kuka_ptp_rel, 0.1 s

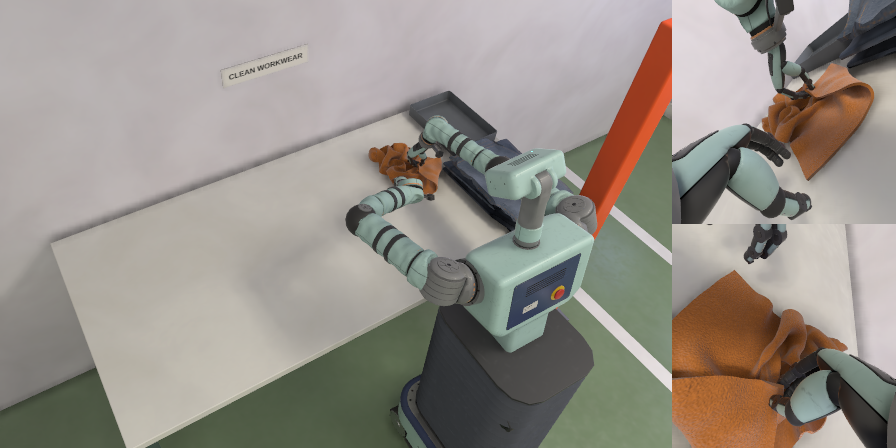R joints 84 17 -20 21 64 -85 -23, 706 -174 40, -4 -39 -92, 58 74 -33, 0, tips 14 36 102, 18 48 104, 3 48 103. L joints 91 35 -90 90 51 -60 97, 601 -15 49, 20 -8 -98, -92 33 -21, 44, tips 12 -11 104, 18 -68 106, 4 -68 105. Torso joints 211. Base. Camera -548 949 1554, 57 -35 -75, -50 -87 3

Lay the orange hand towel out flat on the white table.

R: PTP_REL {A1 0.69, A2 -0.23, A3 -0.12, A4 -1.42, A5 -0.15, A6 0.77, A7 -0.74}
R: GRIP(0.4)
R: SET_thumb({thumb_x 0.0, thumb_y 1.1, thumb_z -0.1})
L: PTP_REL {A1 0.02, A2 -0.05, A3 0.00, A4 -0.04, A5 0.03, A6 -0.02, A7 0.00}
L: GRIP(44.7)
